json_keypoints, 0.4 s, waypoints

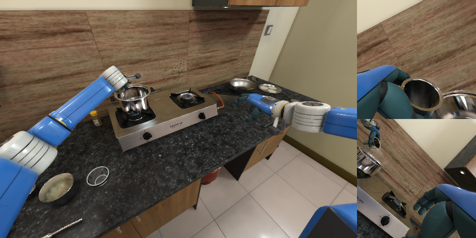R 562 -342 1084, 52 16 -84, 80 25 55, 58, tips 15 10 124, 21 83 125, 4 83 125. L 845 169 1123, 59 -6 -80, -73 -46 -50, 53, tips 16 -12 124, 21 -79 125, 4 -81 125. Base. Head -9 38. Camera 139 -14 1419, 77 -12 -62, -15 -99 0
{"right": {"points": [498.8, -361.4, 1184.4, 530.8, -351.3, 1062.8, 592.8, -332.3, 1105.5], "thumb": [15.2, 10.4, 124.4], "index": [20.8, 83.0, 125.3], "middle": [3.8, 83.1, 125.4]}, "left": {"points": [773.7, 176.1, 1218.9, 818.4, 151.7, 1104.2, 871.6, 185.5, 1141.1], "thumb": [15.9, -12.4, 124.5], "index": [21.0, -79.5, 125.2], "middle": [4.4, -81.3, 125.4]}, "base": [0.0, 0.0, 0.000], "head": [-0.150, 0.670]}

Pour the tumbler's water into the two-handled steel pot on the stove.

{"right": {"points": [498.9, -361.3, 1184.4, 530.8, -351.4, 1062.7, 593.1, -332.3, 1105.5], "thumb": [15.1, 9.9, 124.8], "index": [20.7, 83.1, 125.3], "middle": [4.1, 82.9, 124.7]}, "left": {"points": [723.4, 159.5, 1218.1, 770.3, 105.0, 1117.7, 813.6, 139.1, 1136.3], "thumb": [16.0, -27.4, 122.2], "index": [20.9, -70.5, 124.4], "middle": [4.2, -75.2, 124.5]}, "base": [0.0, -0.2, 0.000], "head": [-0.151, 0.671]}
